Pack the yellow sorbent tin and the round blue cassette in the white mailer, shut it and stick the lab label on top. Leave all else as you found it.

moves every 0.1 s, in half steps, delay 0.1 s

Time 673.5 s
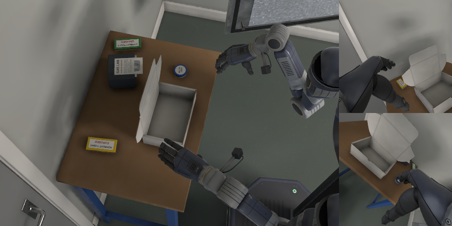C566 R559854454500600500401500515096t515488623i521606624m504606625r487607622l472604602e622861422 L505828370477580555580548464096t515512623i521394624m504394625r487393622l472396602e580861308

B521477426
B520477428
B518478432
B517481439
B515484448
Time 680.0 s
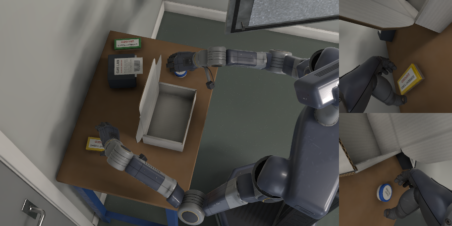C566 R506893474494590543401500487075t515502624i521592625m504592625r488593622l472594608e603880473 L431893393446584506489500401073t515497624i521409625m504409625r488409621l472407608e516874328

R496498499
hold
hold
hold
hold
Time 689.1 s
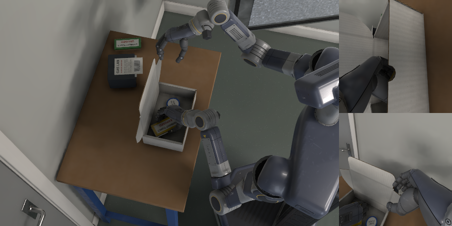C566 R497837452475588459403479514043t515518625i521576626m504576626r488577622l473579609e578863472 L493901414451583475546501411046t516482624i521422625m504420625r488427622l473425609e547896339

hold
R495514520485502498500t500501500i500498500m500498500r499498500l500498500 Lt501490498i499507499m500504499
R487528543470504496500i500499500m500499500r499497500l500497500 Lt499500500i500501500m500501500
R485536554463504493500t500507499i500496499m500498499 Lt500501500i500498500m500498500r500498500l500498500
R485538554464502495500t500503500i500497500m500497500r500497500l500497500 Lt500502500i500497500m500497500r500497500l500497500
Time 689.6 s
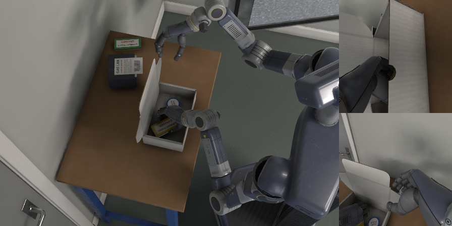C566 R495842459477580444403486519039t515520625i521574625m504575625r487574622l473576609e580865471 L493901414451583475546501411049t515485624i521421625m504420625r488427622l472425609e547896339

R485540554464502495500t500505499i500496500m500498500 Lt500503500i500496500m500496500r500495500l500495500
R485538552465504495500t499500500i500498500m500498500r500498500l500498500 L501496498t500509500i500493500m500493500r500488500l500489500
R485536545468504496500t500503500 L504478499t500507500i500495500m500496500l501492500
R490530538474504497500t501508498i500496499m500498499 L506456500
R496516522485502498500t500502500i500499500m500499500 L509436502500498500500l500498500
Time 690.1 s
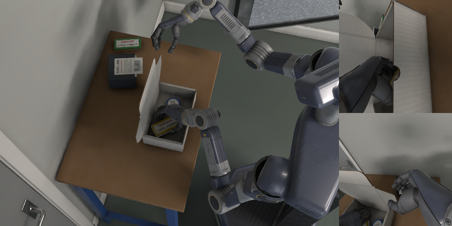C566 R490852473478558422403498525027t516528623i521569625m504571625r487572622l473574609e581867471 L493894414451583475546501411064t515493624i521414625m504413625r488414622l473414609e544895341

R499504504t500496500i500501500 L509422502504498501500t500499500i500501500m500502500r500501500e446470529
Rt499494501 L507412502511494503500e452470528
L502410499519490503500t500497500i500503500m500503500r500502500l500502500e462472527
L499410498526488505500t500494500i500503500m500501500
L498410499531486506500t500497500i500503500m500503500r500503500l500502500
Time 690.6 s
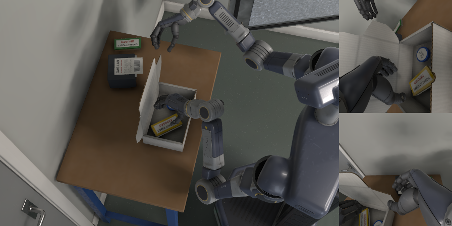C566 R490853473478558421403498525033t515523624i521571625m504571625r487572622l473574609e581867471 L494870415449585485553517417057t516488624i521417625m504416625r488415622l473414609e533888348

L498408501533486508500t500494500i500504500l500502500
L498410499533486508500t499499500i500503500m500503500r500503500
L496414499533484506500t500494500i500503500l500502500
L494418500533484506500t500499500m500503500r500503500
L492426500532484504500t500495500i500503500l500503500
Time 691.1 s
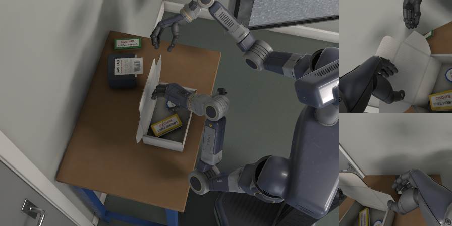C566 R490853473478558421403498525033t515523624i521571625m504571625r487572622l473574609e581867471 L492847416445584505562544435048t515484624i521421625m504420626r488420622l473417610e527881356

L490432501534484501500t499500500m500503500r500503500l500502500
L488440501532484497500t500495499i500503500l500503500
L484450502532484496500t500499500m500503500r500503500l500501500
L480460503531484494500t500495500i500503500l500503500
L478468502533484491500t500500501m500503500r500503500l500502500e495488512
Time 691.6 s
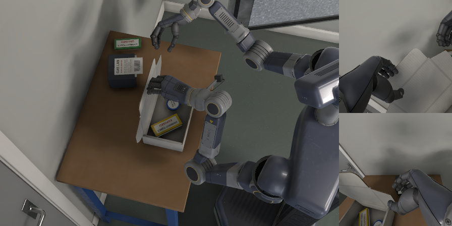C566 R490853473478558421403498525033t515523624i521571625m504571625r487572622l473574609e581867471 L488834418447582520571556458040t515480624i521425625m504424625r488423622l473421610e524875362

L478474502532484489500t500495499i500503499m500502499l500503500e496492509
L476482502530484488500t500499500i500502500m500503500r500503500
L476486504530484488500t500495499i500502500m500501500l500503500
L476486504532484487500t500500501m500502500r500503500l500502500
L476486504530486488500t500497500l500503500
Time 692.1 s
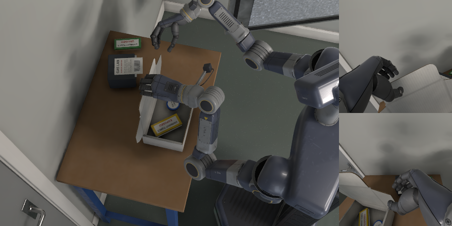C566 R490853473478558421403498525033t515523624i521571625m504571625r487572622l473574609e581867471 L481828420452580537582555487033t515475624i521428625m504427625r488427622l473425610e524873366

L478488504526486489500t501490498i500505499m500503499
L487492499517492493500t500498499i500501500m500501500
Lt499504501m500501501
L501500498t499507501
Lm500501500
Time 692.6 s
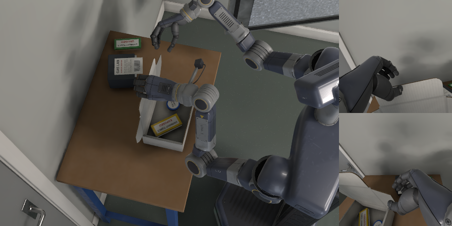C566 R490853473478558421403498525033t515523624i521571625m504571625r487572622l473574609e581867471 L478827421454577544586552499031t515475624i521430625m504429626r488429622l473427610e525873367

hold
hold
R501498498
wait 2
L501510498t500498500r499502500l500502500
R501498498 L501522498t501493499i500502500m500502500r499504500l500504500
L501528498t500497500i500504500m500503500r500504500
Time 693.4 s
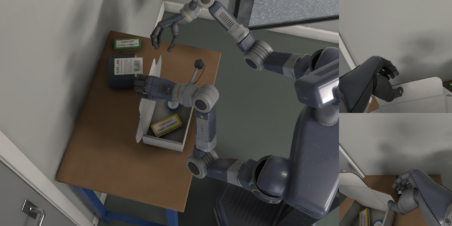C566 R490853473478558421403498525033t515523624i521571625m504571625r487572622l473574609e581867471 L478829421454577544586552499029t515474624i521430625m504430625r487431622l472429610e526875366

L501530498t500498500m500504500r500504500l500503500
L501530498t500502500i500499500m499500500r500502500
L503524497500498500500t500495499i500501500m500501500
L503512497t501488497i500505499m500503499
Lt502481495i500510498m500505498
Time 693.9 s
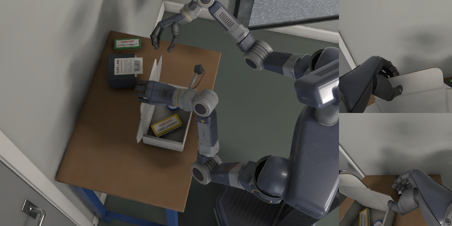C566 R490853473478558421403498525033t515523624i521571625m504571625r487572622l473574609e581867471 L478836421453577544586552500019t516468623i521434625m504434625r487434622l472431610e530880363

Lm500505499
Lt501491497i499506498m500504499r500505500l500502499
Lt500493498m500503500r500506500
L503500497501500504500i500504499m500503499r500505500
L511502495503506512500t500493498m500502500r500503500
